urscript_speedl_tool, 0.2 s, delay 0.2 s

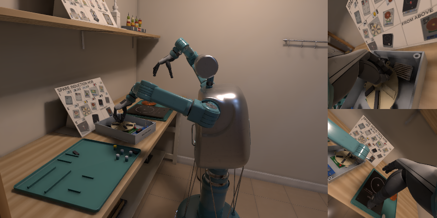R 7 200 1270, 0 100 0, -96 0 27, 96, tips 15 -12 123, 21 106 124, 4 106 125. L -248 472 1138, -2 100 -2, 88 2 47, 9, tips 15 -33 125, 24 -58 126, 7 -57 126. Base. Camera 529, 2 32 95, 100 -6 0

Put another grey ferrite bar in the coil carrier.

speedl(in_tool([0.000, 0.000, 0.000, 0.00, 0.00, 0.00]), a=5) # right
rq_move(0) # right
set_thumb([0.000, 0.000, 0.000]) # right
set_index([0.000, 0.000, 0.000]) # right
set_middle([0.000, 0.000, 0.000]) # right
speedl(in_tool([0.000, 0.000, 0.007, 0.00, 0.00, 0.00]), a=5) # left
rq_move(255) # left
set_thumb([0.000, 0.000, 0.000]) # left
set_index([0.000, 0.000, 0.000]) # left
set_middle([0.000, 0.000, 0.000]) # left
set_base([0.000, 0.000, 0.00])
